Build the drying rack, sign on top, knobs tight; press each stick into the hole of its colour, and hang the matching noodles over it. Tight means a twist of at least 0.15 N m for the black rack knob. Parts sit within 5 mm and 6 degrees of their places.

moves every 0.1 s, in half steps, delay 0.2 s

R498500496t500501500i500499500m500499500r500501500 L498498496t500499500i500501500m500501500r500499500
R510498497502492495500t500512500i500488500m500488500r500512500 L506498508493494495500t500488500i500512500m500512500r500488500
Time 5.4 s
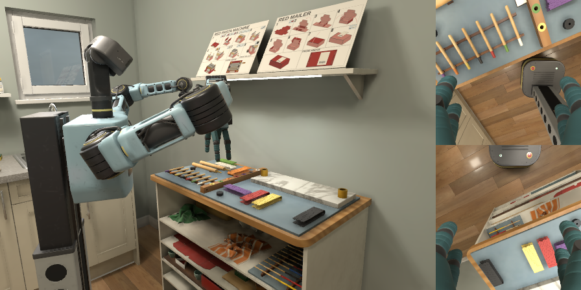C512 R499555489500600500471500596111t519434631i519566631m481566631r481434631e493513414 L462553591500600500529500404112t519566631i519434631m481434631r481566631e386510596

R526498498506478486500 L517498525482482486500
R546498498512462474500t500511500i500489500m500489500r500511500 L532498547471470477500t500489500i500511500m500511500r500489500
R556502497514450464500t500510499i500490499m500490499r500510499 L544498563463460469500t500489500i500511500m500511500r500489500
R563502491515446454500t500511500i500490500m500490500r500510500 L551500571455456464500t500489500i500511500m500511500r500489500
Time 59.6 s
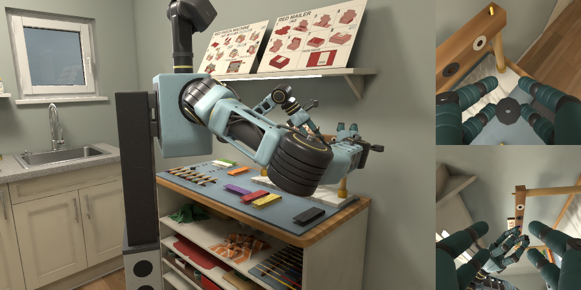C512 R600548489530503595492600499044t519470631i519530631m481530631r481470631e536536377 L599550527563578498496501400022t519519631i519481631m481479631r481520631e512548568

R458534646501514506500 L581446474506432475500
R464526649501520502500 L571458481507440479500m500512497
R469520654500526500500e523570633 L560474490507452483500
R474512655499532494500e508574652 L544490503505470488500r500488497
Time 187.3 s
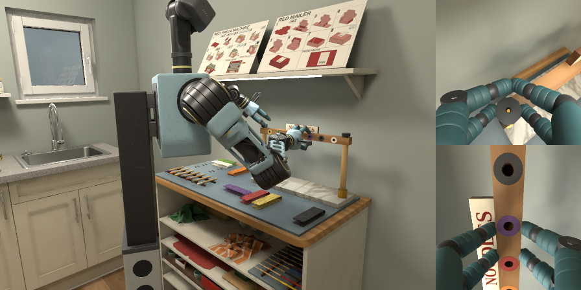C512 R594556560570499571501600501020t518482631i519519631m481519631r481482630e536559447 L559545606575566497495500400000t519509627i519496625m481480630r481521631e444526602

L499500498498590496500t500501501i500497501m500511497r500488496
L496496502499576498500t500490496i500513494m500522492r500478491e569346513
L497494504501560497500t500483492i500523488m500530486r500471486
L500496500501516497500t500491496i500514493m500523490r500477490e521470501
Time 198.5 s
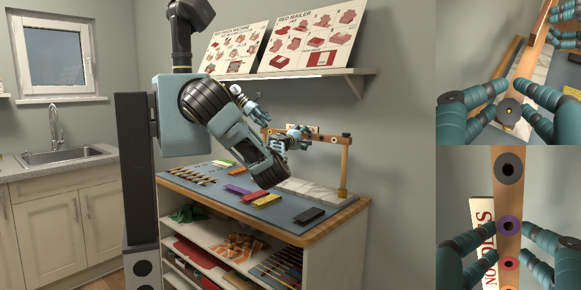C512 R594556560570499571501600500020t519482631i519519631m481519631r481482630e536559447 L560545606569565467457500410000t519509626i519498624m481481630r481521631e448519604

L498500496500490500500t500511503i500487504m500505498r500492497
L498502496500474500500t500521505i500474507m500492501r500506500
L498502496500452500500t500520504i500473507m500490501r500508500
L499502498501430502500m500490501r500510500
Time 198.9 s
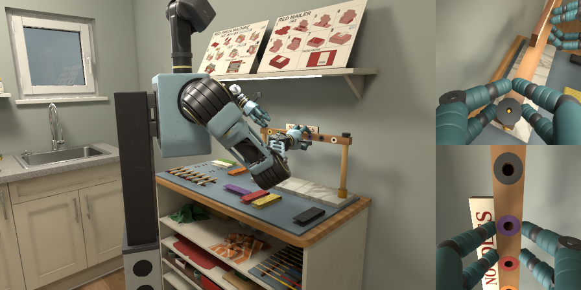C512 R594556560570499571501600500020t519482631i519519631m481519631r481482630e536559447 L560545606571565471462500407012t519517629i519489627m481479630r481522630e447522604

L500498500500414500500i500491502r500506501
L500496500502406499500m500498501r500502501
L500494500501404497500t500497500i500502500m500503500r500497500
L500496500501412497500t500494499i500509498m500510498r500491498
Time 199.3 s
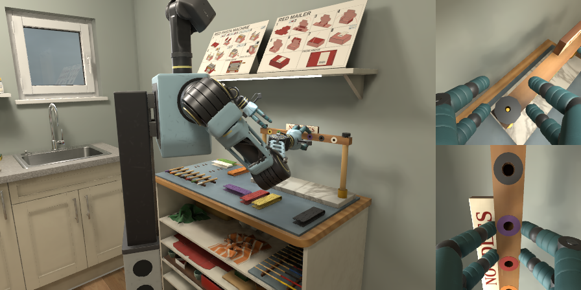C512 R594556560570499571501600500020t519482631i519519631m481519631r481482630e536559447 L560546607575566506508500400043t519530631i519471631m481470631r481530631e444526602

L500494500501424497500t500485496i500523493m500522493r500478493
L501496502501450497500t500476492i500536485m500535485r500465485
Lt500470486i500543473m500543474r500457474
Lt500478489i500531479m500542473
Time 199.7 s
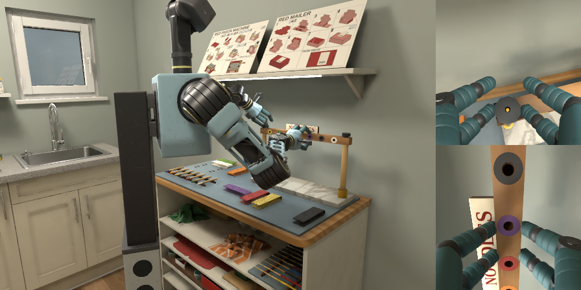C512 R594556560570499571501600500020t519482631i519519631m481519631r481482630e536559447 L559545608565565540552500414011t519516627i519489626m481479629r481519629e450513605

L497498499500500500500t500488494i500516489m500539476r500462477
Lt500494497i500507496m500532483r500469484
L499498498500504500500t500500501i500499501m500524490r500477491
L499498498500516500500t500507503i500491504m500515495r500486496
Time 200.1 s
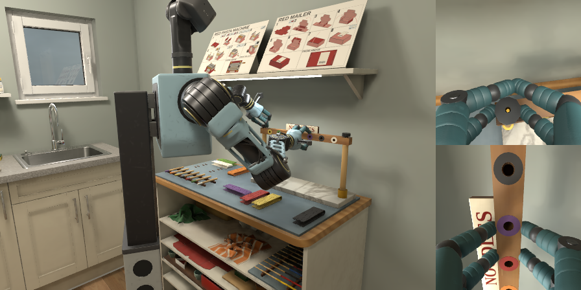C512 R594556560570499571501600500020t519482631i519519631m481519631r481482630e536559447 L559545608564565541554500416000t519509625i519500622m481480629r481519629e450512605

L499498498500530500500t500513505i500483507m500506499r500495500e473546491
L499498498500542500500t500515504i500479507m500499500r500502501
L499498498500546500500t500502500i500496501m500513496r500488496
L501498497500548500500t500485493i500520489m500529486r500470485
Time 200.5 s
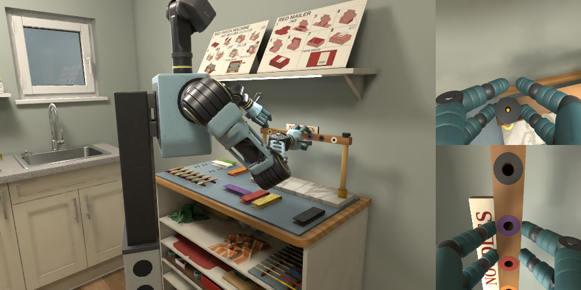C512 R594556560570499571501600500020t519482631i519519631m481519631r481482630e536559447 L559545608569565531541500409018t519521630i519486628m481479630r481521630e447519604

L501500497502548499500t500471486i500538475m500542473r500457472
L500498496502548499500t500477488i500531478
L500498496502548499500t500489494i500516489m500539476r500459474
L500498496500550500500t500495498i500506497m500532484r500466482
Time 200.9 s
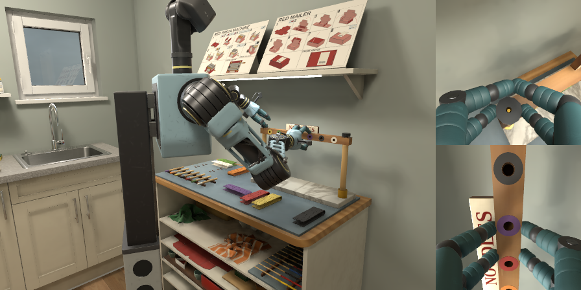C512 R594556560570499571501600500020t519482631i519519631m481519631r481482630e536559447 L560545607575565511514500401000t519509624i519500620m481481629r481521630e443525602

L500498496500550500500t500501501i500498501m500524490r500474488
L500498496500550500500t500507503i500491504m500515495r500483493
L500500496500550500500t500513505i500483507m500505499r500493498
L500500496500550500500t500512504i500483507m500504500r500494498
